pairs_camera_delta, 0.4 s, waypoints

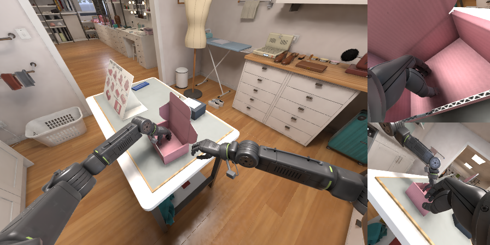R 57 141 563, -43 53 73, -77 -64 1, 11, tips 13 32 104, 17 56 105, 4 56 105, -11 50 102, -23 51 91. L -106 104 741, -1 74 67, -74 45 -51, 41, tips 13 -12 105, 18 -66 105, 3 -66 105, -11 -67 102, -23 -68 92. Base. Head 0 43. Camera 1403, 0 -74 -68

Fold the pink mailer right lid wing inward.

R: position x=+32 y=-16 z=+19 rotation rx=+1.0 ry=-11.2 rz=-3.0 grip=-6 thumb thumb_x=+0 thumb_y=-1 thumb_z=+0 index index_x=+0 index_y=-6 index_z=+0 middle middle_x=+0 middle_y=-8 middle_z=+0 ring ring_x=+1 ring_y=-3 ring_z=+0 little little_x=+0 little_y=-1 little_z=+0 | L: position x=-1 y=+5 z=+3 rotation rx=-0.7 ry=-0.3 rz=+0.5 grip=-1 thumb thumb_x=+0 thumb_y=-1 thumb_z=+0 index index_x=+1 index_y=+2 index_z=+0 middle middle_x=-1 middle_y=-2 middle_z=+1 ring ring_x=+0 ring_y=+0 ring_z=+0 little little_x=+0 little_y=+1 little_z=+0 | base forward=+0 left=+0 turn_left=+0.0
